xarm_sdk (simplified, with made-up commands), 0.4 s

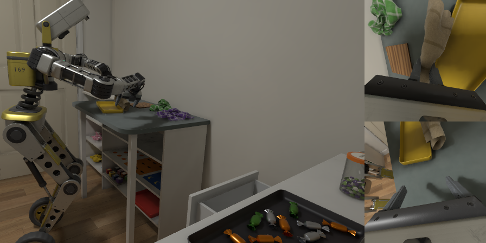R 444 -1 878, -24 59 -77, 96 24 -12, 100. L 426 266 891, 52 7 -85, -84 -12 -53, 20. Base. Camera 287 -1490 1142, 32 92 -23, 95 -31 7
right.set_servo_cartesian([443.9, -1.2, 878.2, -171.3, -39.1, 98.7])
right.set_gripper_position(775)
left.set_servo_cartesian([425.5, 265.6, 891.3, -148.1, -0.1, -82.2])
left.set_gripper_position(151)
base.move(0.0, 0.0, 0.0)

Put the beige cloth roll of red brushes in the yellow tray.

right.set_servo_cartesian([443.8, -1.5, 878.2, -171.4, -39.1, 98.7])
left.set_servo_cartesian([419.4, 265.2, 891.4, -148.2, -0.1, -82.2])
left.set_gripper_position(74)
